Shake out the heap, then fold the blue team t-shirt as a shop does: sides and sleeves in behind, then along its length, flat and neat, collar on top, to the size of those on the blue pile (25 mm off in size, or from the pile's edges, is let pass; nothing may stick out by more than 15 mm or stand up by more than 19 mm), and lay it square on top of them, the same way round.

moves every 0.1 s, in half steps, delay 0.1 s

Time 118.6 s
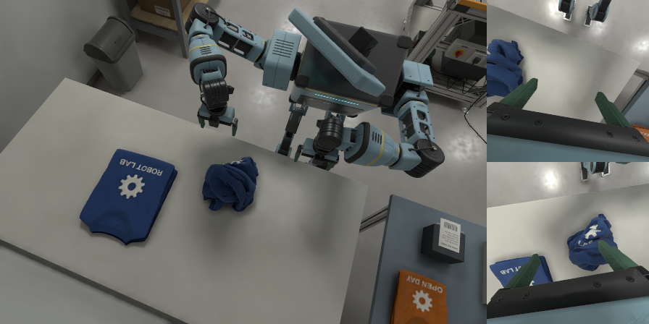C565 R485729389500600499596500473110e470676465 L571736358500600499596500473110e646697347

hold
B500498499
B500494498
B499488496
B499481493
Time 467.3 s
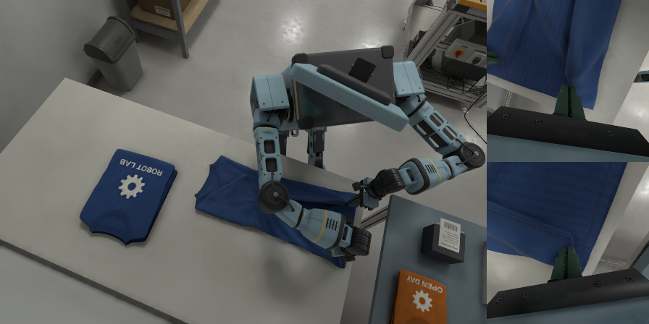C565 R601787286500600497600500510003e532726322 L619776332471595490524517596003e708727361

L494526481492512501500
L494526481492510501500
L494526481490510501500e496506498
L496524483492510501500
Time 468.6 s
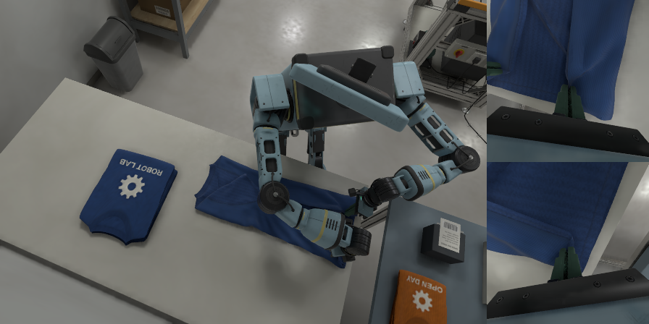C565 R601787286500600497600500510003e532726322 L617784324469594485535526590003e706731361

L493496473
R502500500 L496498483
hold
hold
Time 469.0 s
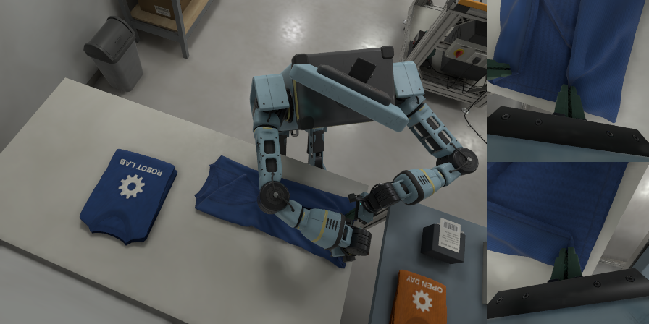C565 R601787286500600497600500510003e532726322 L615784320469594485535526590003e703730359

L500500500
L500500500500500500508
L500500498
L499500496500500500517
L499500496
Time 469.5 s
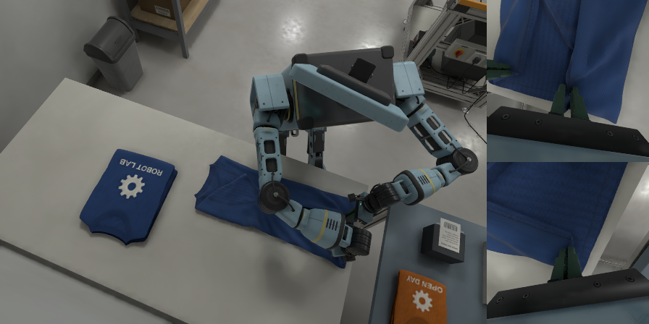C565 R601787286500600497600500510003e532726322 L615784319469594485535526590018e703730359

L499500496
L495496491
L494490485500500500504
L497476492
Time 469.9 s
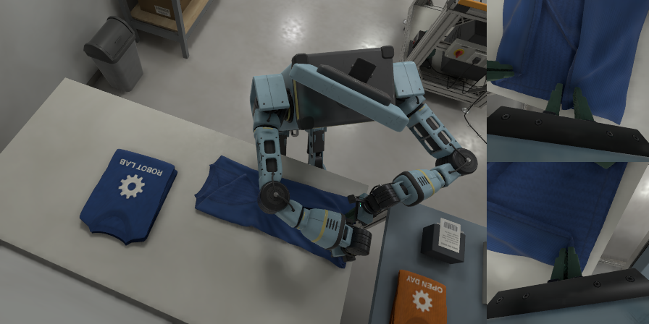C565 R601787286500600497600500510003e532726322 L615783318469594485535526590026e702730358

L505462511
L509454521
L511454526500500500504
L508448537501494504500
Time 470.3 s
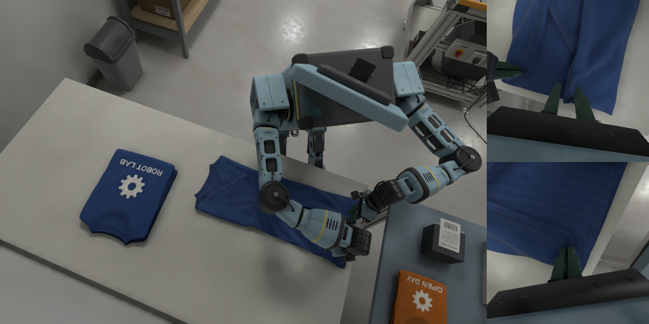C565 R601787286500600497600500510003e532726322 L616775320469594485535526590030e703727358

L505442557505486511500
L504438567504482515500e537474529
L506440569504480515503
L504440569504480515500
